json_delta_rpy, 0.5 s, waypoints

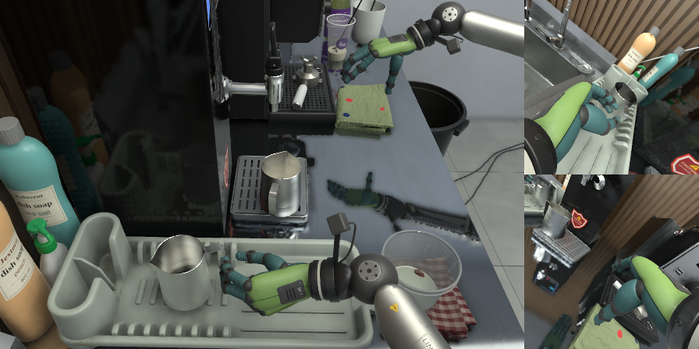R 728 -182 161, 22 26 -94, 61 71 34, 96, tips 15 -12 123, 21 106 124, 4 106 125, -13 107 122, -28 104 102. L 606 382 111, 94 -7 -34, -7 -100 1, 12, tips 15 -33 124, 24 -60 125, 7 -61 125, -10 -40 66, -21 -39 60. Camera 270 667 694, 52 -54 -66, -72 -69 0

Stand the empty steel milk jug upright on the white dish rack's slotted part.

{"right": {"position": {"x": 0.0, "y": -0.1, "z": 0.0}, "ring": {"ring_x": 0.0, "ring_y": -0.1, "ring_z": 0.0}}, "left": {"position": {"x": -56.5, "y": 4.1, "z": 48.0}, "rotation": {"roll": 0.1, "pitch": 0.3, "yaw": -0.5}, "grip": 0.61, "thumb": {"thumb_x": -0.1, "thumb_y": 25.7, "thumb_z": 0.1}, "index": {"index_x": 0.0, "index_y": -26.1, "index_z": 0.0}, "middle": {"middle_x": 0.0, "middle_y": -26.2, "middle_z": 0.0}, "ring": {"ring_x": -0.1, "ring_y": 0.0, "ring_z": -1.2}, "little": {"little_x": 0.3, "little_y": 0.1, "little_z": 0.0}}}
